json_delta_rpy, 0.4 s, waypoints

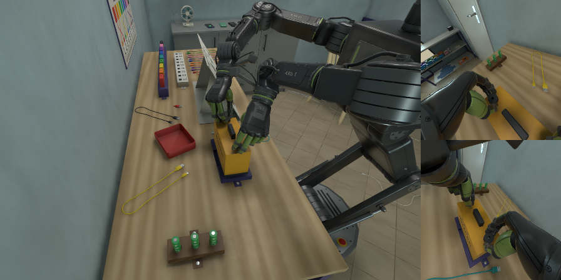R 511 -71 139, -21 24 -95, 75 66 0, 18, tips 16 31 124, 24 63 126, 6 64 125, -10 43 57, -22 41 51. L 509 67 140, 28 -10 -95, -34 -94 -1, 19, tips 15 -29 124, 24 -63 126, 7 -64 125, -10 -42 56, -22 -42 51. Base. Camera 671 503 566, -13 -73 -67, -98 18 0

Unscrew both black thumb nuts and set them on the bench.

{"right": {"position": {"x": 0.7, "y": -1.3, "z": 0.0}, "rotation": {"roll": 0.0, "pitch": 0.1, "yaw": -0.2}, "grip": 0.03, "thumb": {"thumb_x": 1.0, "thumb_y": 16.0, "thumb_z": -5.0}, "index": {"index_x": -2.0, "index_y": -11.0, "index_z": -4.0}, "middle": {"middle_x": -0.1, "middle_y": -5.0, "middle_z": -2.0}, "ring": {"ring_x": -0.1, "ring_y": 0.2, "ring_z": -0.2}, "little": {"little_x": 0.1, "little_y": 0.7, "little_z": -0.3}}, "left": {"position": {"x": 0.2, "y": -0.7, "z": 0.1}, "rotation": {"roll": -0.1, "pitch": 0.1, "yaw": 0.1}, "grip": 0.04, "thumb": {"thumb_x": 2.1, "thumb_y": -13.0, "thumb_z": -3.0}, "index": {"index_x": -1.6, "index_y": 7.3, "index_z": -1.8}, "middle": {"middle_x": -1.0, "middle_y": 7.0, "middle_z": -2.0}, "ring": {"ring_x": 0.7, "ring_y": 0.5, "ring_z": 0.2}, "little": {"little_x": 0.7, "little_y": 0.9, "little_z": 0.8}}, "base": {"forward": 0.0, "left": 0.2, "turn_left": 0.0}}
